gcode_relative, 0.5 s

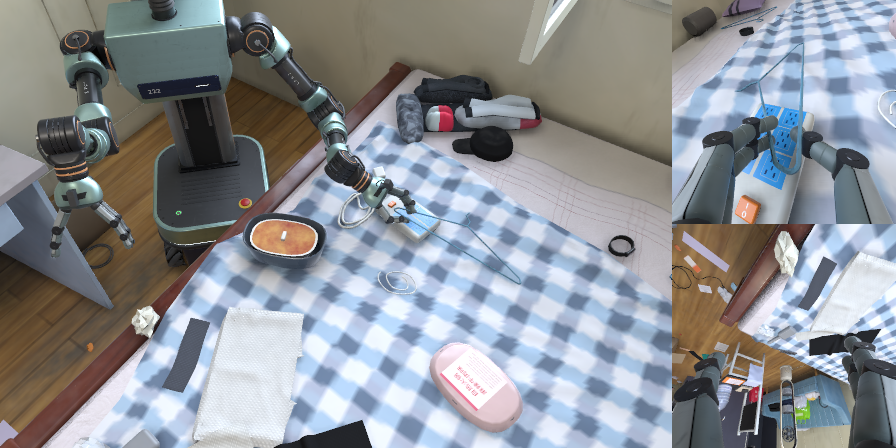R 737 -168 351, 50 0 -87, 0 100 0, 126, tips 0 -75 146, 12 74 147, -12 74 147. L 553 581 64, 40 73 -56, 78 -59 -22, 14, tips 0 15 144, 12 -14 146, -12 -17 146. Camera 1536 213 1309, -62 10 -78, 18 98 -1

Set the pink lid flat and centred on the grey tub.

T2 G91 G1 X-13.6 Y15.1 Z-3.1 A0.0 B0.1 C-3.1 S14.8
T2 M100 (thumb) 0.0 0.1 0.3
T2 M100 (index) 0.0 -0.4 0.5
T2 M100 (middle) 0.0 1.7 -0.7
